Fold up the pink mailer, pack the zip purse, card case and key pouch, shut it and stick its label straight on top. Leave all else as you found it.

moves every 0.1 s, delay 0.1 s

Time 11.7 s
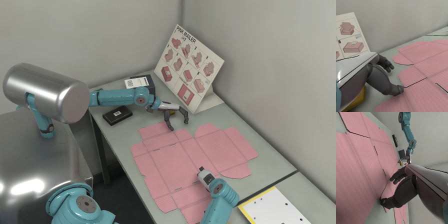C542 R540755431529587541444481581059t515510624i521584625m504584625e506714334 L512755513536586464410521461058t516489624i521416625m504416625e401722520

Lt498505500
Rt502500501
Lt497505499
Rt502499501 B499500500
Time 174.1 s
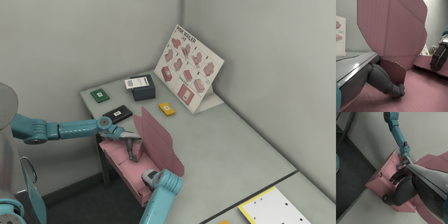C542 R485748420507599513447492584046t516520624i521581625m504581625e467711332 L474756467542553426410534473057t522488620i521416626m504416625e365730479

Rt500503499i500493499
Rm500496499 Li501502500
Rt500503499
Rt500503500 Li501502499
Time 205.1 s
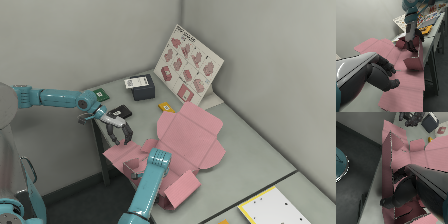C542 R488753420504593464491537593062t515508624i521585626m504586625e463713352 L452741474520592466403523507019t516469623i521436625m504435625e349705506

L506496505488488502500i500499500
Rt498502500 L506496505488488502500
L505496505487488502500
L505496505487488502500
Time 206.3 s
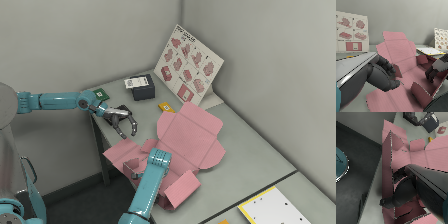C542 R488753420504593464491537593062t515508624i521585625m504586625e463713352 L460734478539563433413502451024t515472624i521434626m504433626e348711502

L524503500485497493500
L524503499485497493500
L524503497485497493500
Ri502511500 L523504494486498494500
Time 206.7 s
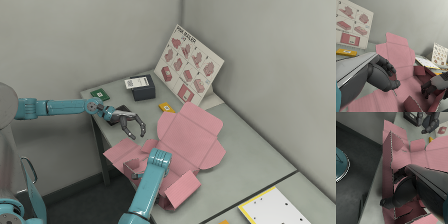C542 R488753419504593463491537593062t515508624i521585625m504586625e463712352 L470734477547543423415498447024t515472624i521434626m504433626e354716498

L523506488489499494500
L523507483492499495500
L519507485495499497500
Rt496503500 L513505490497499498500
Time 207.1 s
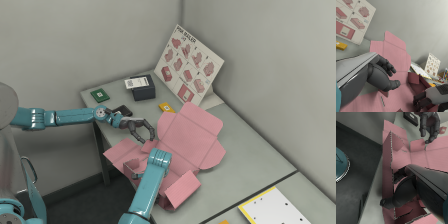C542 R488753420504593463491537593062t515508624i521585625m504586625e463712352 L479735472551524418416496446024t515472624i521434626m504433626e363723489

L507503495498500499500
hold
hold
Ri502510500
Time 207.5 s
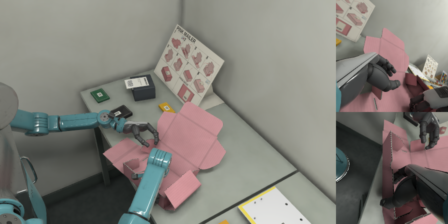C542 R488753419504593463491537593062t515508625i521586625m504586625e463712352 L483736468552521417416496446024t515472624i521434626m504433626e366725485

L501502500
L500503497499499500500
Rt496502499 L499504493497499501500
L496503489496499501500
L494502487496498502500
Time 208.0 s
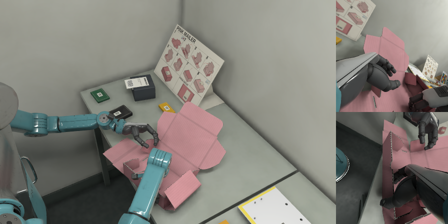C542 R488753420504593464491537593062t515508624i521585625m504586625e463713352 L482736467553519417416495446024t515472624i521434626m504433626e365726485

L491501485497499503500
L489501485498500503500
L489502486
Rt496501500 L489505486499500500500m500501499
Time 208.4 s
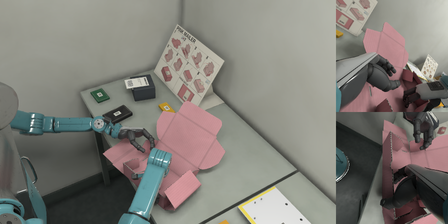C542 R488753420504593464491537593061t515509624i521585625m504586625e463713352 L478736461553518417417490444024t515472624i521434626m504433626e360726487

L490508487500500499500e488503499
L491509489501501497500
L492511491502502496500
Rt496502500 L493512492503501496500
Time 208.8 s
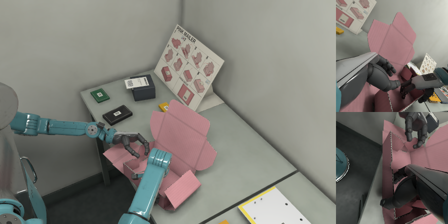C542 R488753420504593464491537593062t515508624i521585625m504586625e463713352 L473738455554517417417493444023t515472624i521434626m505434625e355727487

Ri501511500 L496511494502501497500m499499500
L498509497501501498500
Ri502511500
Rt497501501 Lm498498501
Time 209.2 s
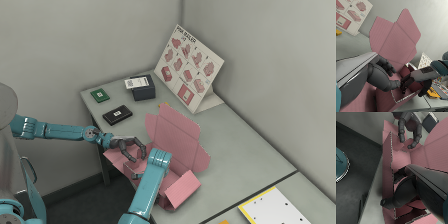C542 R488753419504593464491537593062t514509624i521585626m504586625e463713352 L470740453554518418416501445023t515472624i521434626m505435625e353729484

hold
hold
L504504503497500501500
L506502505496500501500
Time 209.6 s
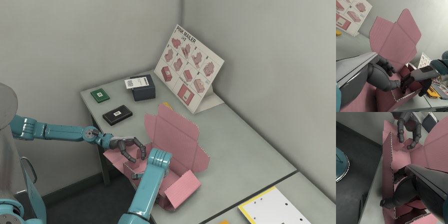C542 R488753419504593464491537593063t514507625i521586626m504586625e463713352 L470740453554518418416501445023t515472624i521434626m504434625e352729483

Rt498503499 L508500507494501501500m499498500
L509499509493501501500
L510499510493500501500
L510499510493500501500
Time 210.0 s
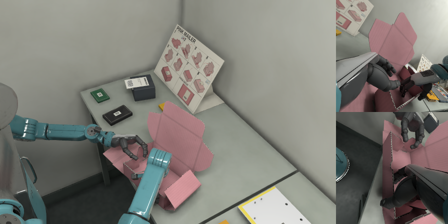C542 R488753419504593464491537593062t515509625i521586626m504586625e463713352 L472738455554514417416499445023t515472624i521434626m504434625e354730482

Ri503510499 L509500510493500501500
L507501507494500501500
L503504503496500500500
L499508498
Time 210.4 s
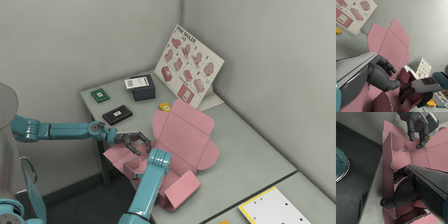C542 R488753419504593464491537593062t515509624i521585626m504586625e463713352 L475736458555510417417496445024t515472624i521434626m504433625e357730481

L497511495498501499500
Ri502510500 L496513494499501499500
L495515494500501498500
Rt498501500 L496515495500501498500m498500500
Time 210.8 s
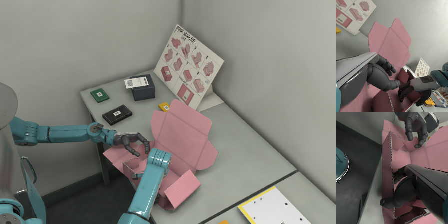C542 R488753419504593464491537593062t515509624i521586625m504586625e463713352 L473737457555508417416498445024t515472624i521434626m505433625e356732478

L497515496498501499500
L499514498497501500500
Ri502509500
hold
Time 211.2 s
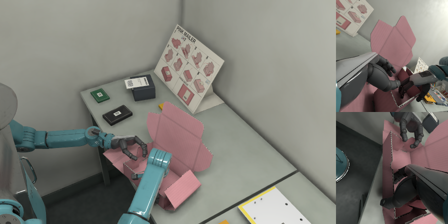C542 R488753419504593464491537593062t515509624i521586625m504586625e463713352 L471739454555509417416505445023t515472624i521434626m505435625e354735473

Rt498500500 L503510502496501502500m498497500
hold
Lm497496501
Lm497496501
L503508504m497496501
L505503505m497496500
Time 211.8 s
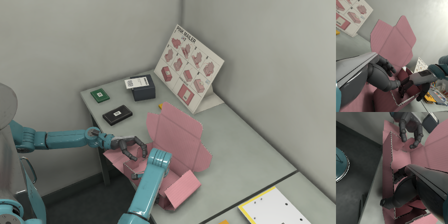C542 R488753419504593464491537593062t515508624i521586625m504586625e463713352 L471739454555509417416505445023t515472624i521434626m504435625e354735473

L507496507
Ri502509500 L509489508m498497500
L512486511496501502500e510490516
Ri502509500 L516487516496500503500m501500500e514488517
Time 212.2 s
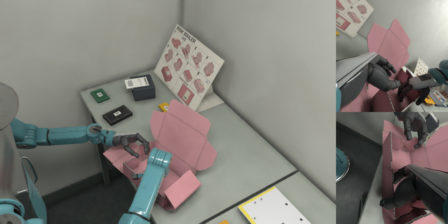C542 R488753420504593464491537593063t516507624i521585625m504586625e463713352 L473736456554508416416502446025t515472624i521434626m502431625e355734476

L519493521496500504500m502502500e518488514
Rt497502500 L521497523496500504500m502503500
L520503521497499504500
L516512517
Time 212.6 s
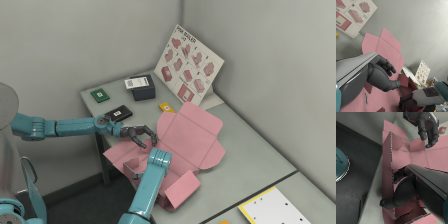C542 R488753420504593464491537593063t516507624i521585625m504586625e463713352 L481733465554506416416495446024t515472624i521434626m504433625e363729482

Rt497503500i502510500 L509516509
L501515499500500501500
L494510492
Rt496503500 L490504489499500501500
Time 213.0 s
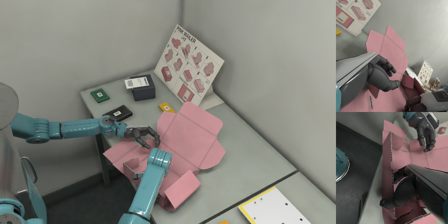C542 R488753420504593464491537593063t516508624i521585626m504586625e463713352 L484737467554507416416493445024t515472624i521434626m504434625e367729480

L489501488
L489502487499500501500
Ri501510499 L491503489
L493504492
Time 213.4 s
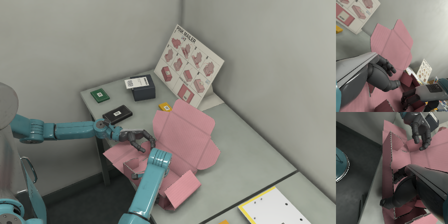C542 R488753420504593464491537593062t515508625i521585626m504586625e463713352 L478737462554507416417492445024t515472624i521434626m504433625e361730480

Rt496503499 L496505495499500501500
hold
L501504499
Rt497502500i502509500
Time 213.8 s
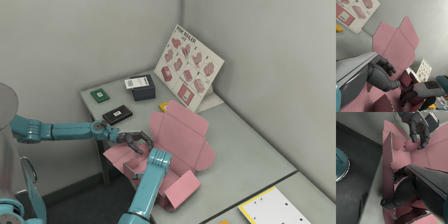C542 R488753419504593463491537593061t515509624i521586625m504586625e463713352 L477737460555507417417493445024t515472624i521434626m504433625e359731480

hold
Rt497501500
L499505498
L497505496
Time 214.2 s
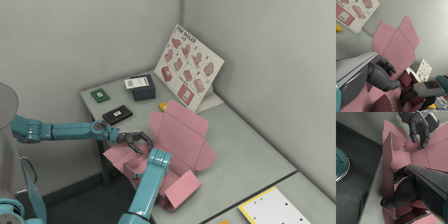C542 R488753419504593463491537593062t515509624i521585625m504586625e463713352 L477737460555507417417493445024t515472624i521434626m504433625e359730481

Ri502509501 L495506494500500500500
L495507492
L494508492500500499500m499501500
Rt498501501 L495509493500501498500
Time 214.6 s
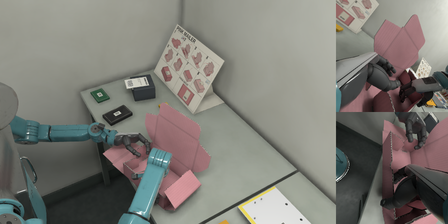C542 R488753420504593464491537593062t515509624i521585626m504586625e463713352 L474738458555508417417494445024t515472624i521434626m504434625e356731480

L495510494500501498500
L496510495501500497500
L497511496503501494500m499499500
Rt498503500i502510499 L499512497505501491500
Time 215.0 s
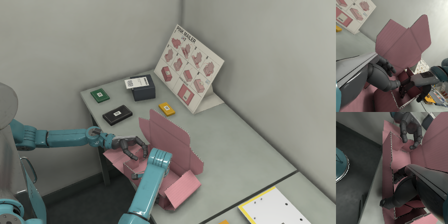C542 R488753420504593464491536593063t515507625i521585626m504586625e463713352 L471740455555508417416502445023t515472624i521434626m504435625e354734475

L499512498505501492500
L499511499503501494500
Rt498503499 L500509500501500497500
Lt495502501
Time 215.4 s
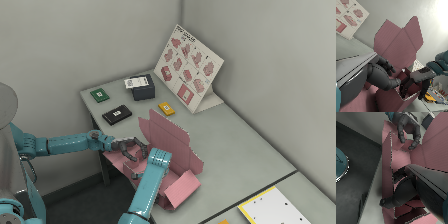C542 R488753419504593464491537593063t515508625i521586625m504586625e463713352 L471742454554507416417516447022t520471624i521434626m504433625e356738466

Rt498503499 Lt493503501
Lt492503500
Rt497502500 Lt491503500
Ri502509500
L501509499t490503500
R500513496 L501510499t489503499m499501499
R500510496t497501500 L501511499t488503499
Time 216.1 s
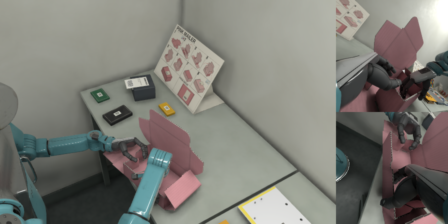C542 R488753419504593464491537593061t515509624i521585625m504586625e463713352 L471742454555507417417516447024t519472625i521434626m504433625e356738465

R499505495 L501512499
R499498495 Lt487503499m499501500
R498490496498498500500 L500513500t486503499
R498478497504498499500t501499500i501502500 L499513500499501501500t485503499
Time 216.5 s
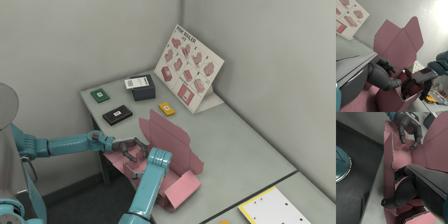C542 R487751418504592461490539592064t513510624i522593625m504586625e464712351 L471742454555507417417516447023t519472624i521434626m504434625e356738465

R498471496510497498500t502499500i499494500 Lt484503499
R500470495514497497500i498492500 Lt483503499
R503472494516497497500t502499500 Lt482504499
R509476494517497497500 Lm499500501
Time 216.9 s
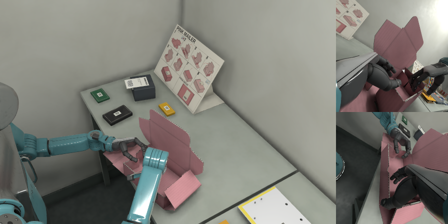C542 R487739416509597478488523596062t514509624i522588625m504586625e465713345 L471742454554507416417516447023t519472624i521434626m504434625e356738465

R514482495518498497500i500498500 Lt481503498
R517484495518498497500i500499500 Lt481503498
R517485495517498497500 Lt480503498
R518485495517498497500
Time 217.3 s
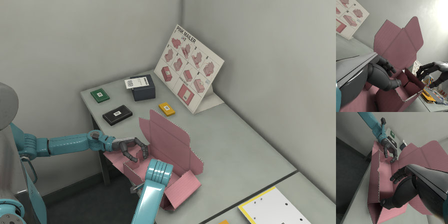C542 R492730415515599504485498599062t515509624i521585625m504586625e464715334 L471742454554507416416516447024t518472625i521434626m504433626e356738466

R518487494518498497500 Lt479503498
R519492492518499498500 Lt479503497m500501499
R521499491518499499500
R523505490518499499500 Lt479503497m500501499
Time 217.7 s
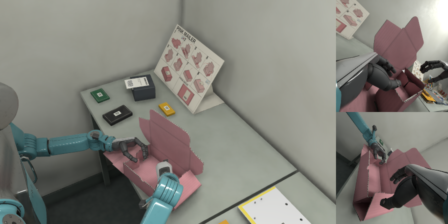C542 R499725413519594527482476595062t515509624i521585625m504586625e461718326 L471741454554507416416515447024t517473625i521434626m504433626e356738466

R523508489518499499500 Lt478503497
R523510488518499500500
R522511489518499500500 Lt477504497
R520512491517500499500
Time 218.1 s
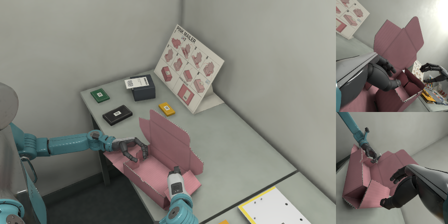C542 R508727408519583552480451585062t515509624i521585625m504586625e455723321 L471741454554507416416515447023t517472624i521434626m504434625e356738466

R517515493515500499500
R508521497512500500500 Lt477504496
R501526502509501501500
R498523504506501501500 L499514500m500500501
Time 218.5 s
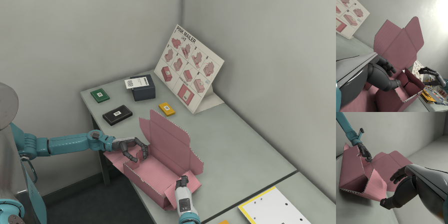C542 R514734406520568571480432571062t515509624i521585625m504586625e451727324 L471741454554507416416515447023t517472624i521434626m504434625e356738466

R499517503505500500500 Lt476504497
R499510502
Lt476505497
hold
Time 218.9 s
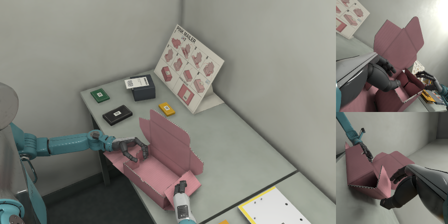C542 R513740407520563575480428566062t515509624i521585625m504586625e447730327 L471741454554507416416514447024t516473624i521434626m504433626e356738466

hold
R500502503500501501500 Lt476504496m500501499
R497503507 Lt475504496
R492502511495500500500
R489500513489498498500 Lm499500500
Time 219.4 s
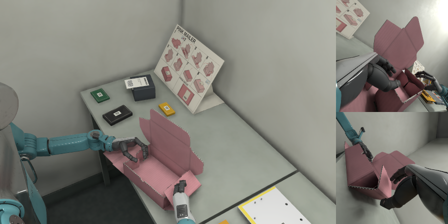C542 R512740408520563575481428566062t515509624i521585625m504586625e447730327 L471741454554507416416514447024t516473624i521434626m504434625e356738466

R488499513486497498500
R489500514485495499500 Lt475504496
R490501514485494500500
R491502513485494501500
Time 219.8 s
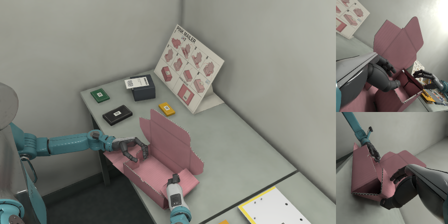C542 R507740412519574564477439576062t515508624i521585625m504586625e449728326 L471741454554507416416514447024t515473624i521434626m504434625e356738466

R491503513485495501500
R492503512486495500500
R493504511487496500500
R494506510487496500500t500501501
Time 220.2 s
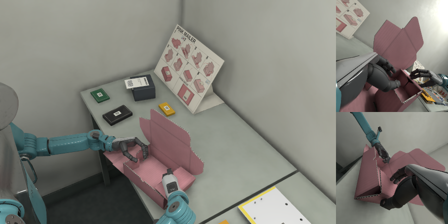C542 R503741417514588546470460586063t515507624i521585625m504586625e456724329 L471741454554507416416514447024t515473624i521434626m504434625e356738466

R496508508487498498500 Lm501500500
R498509505488499497500t501502501 Lt476505497
R499508503491499498500
R500507502493500499500
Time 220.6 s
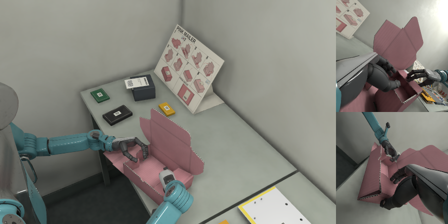C542 R500744419515594529467477591064t514507625i521586625m504586625e460720333 L471741454554507416416514447024t515473624i521434626m504434625e356738466

R501505502t501503500 Lt476504496
Rm500499500 Lt477503496m499500500
hold
Rt502502499
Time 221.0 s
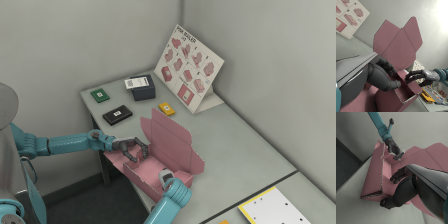C542 R500745419516596523466483593063t514508625i521585625m504586625e460719334 L471741454554507416416514447025t515474625i521434626m505433625e356738466

hold
R501502502500501500500t502503499 Lt478503496
R501501503500503500500
R501501504500505500500t502503500i500499500 Lm500501500
R501501504499506500500m501499500 Lt478504497
R500501504499507500500
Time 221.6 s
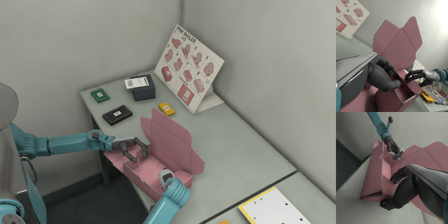C542 R500745420516596523469483593064t515507624i521585625m504586625e460720334 L471741454554507416416514447024t516473624i521434626m504433625e356738466

R500502504498507500500t502505500i500501500
R500503504497506500500t503506501i500501500 Lt479504497m499501500
R500505503496506500500t504507501m499499500
R500506502495507501500
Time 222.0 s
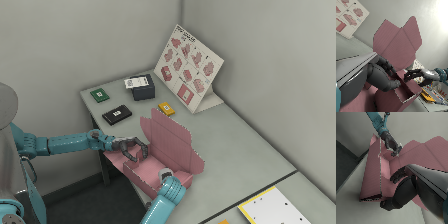C542 R501746420519596519478485597065t513505624i521585625m505586625e459721334 L471741454554507416416514447025t516473624i521434626m504434625e356738466

R500507502494506501500t505508501
R500507503495505500500m499498501 Lt479504498
R499506503497504500500t506507501
Lt480504498
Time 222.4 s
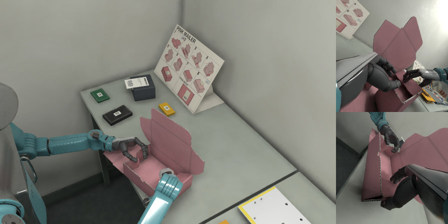C542 R501747420520597511485492599063t513508624i521586625m504586625e459720336 L471741454554507416416514447024t516473624i521434626m504434625e356738466

Rt507507501
Lt480503497
Rm500499499
Rt508506500
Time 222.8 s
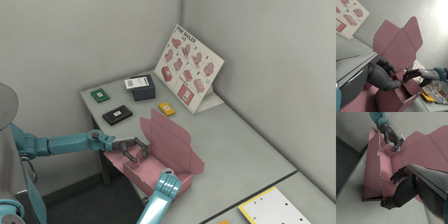C542 R501747420520597509487493599062t513508625i521586625m504585626e459720336 L471741454554507416416515447025t516473625i521434626m504434625e356738466

R498503502503500501500 Lt480503497m501500500
R498501501506500502500t508506500
R498498500509500502500 Lt480503497
R499495500512499502500m500501500
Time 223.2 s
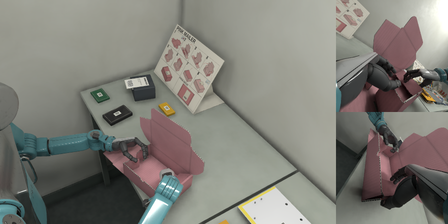C542 R501746420519597515487488598061t515509624i521586625m504584625e459721335 L471741454554507416416514447024t517473625i521434626m505434625e356738466

R499493499514499502500t507506500 Lm499500500
R499492499514499502500
R499494500511499502500
R499496500507500502500t505506500
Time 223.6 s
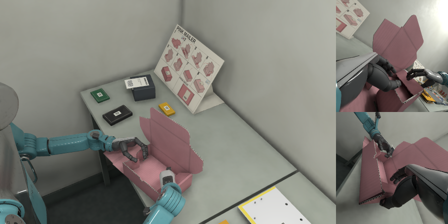C542 R501744419517594531486471595062t516508625i521586625m504585625e456724330 L471741454554507416416514447024t517473624i521434626m504434625e356738466

R500498501504500501500
hold
hold
Rt504506499 Lm499499499
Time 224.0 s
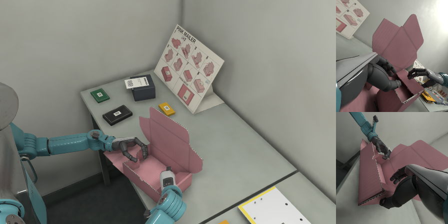C542 R501742419516591537485465592062t517509625i521586625m504585625e454725328 L471741454554507416416514447025t517473624i521434626m504434625e356738466

Lt479502497
Rt503505499
Rt503505500 Lm499500500
Lt479502497
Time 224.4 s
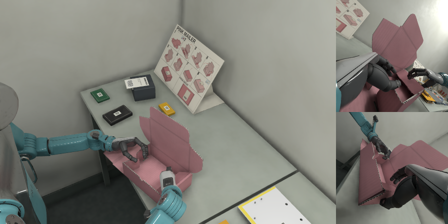C542 R501742419516591537485465592061t517509624i521586625m504585625e454725328 L471741454554507416416515447025t517473624i521434626m504433624e356738466

Rt502505500 L500514500m500501501
L500513500t479501497
R499501502500500501500t502505500 L499512500
Rt502505501 L499511500
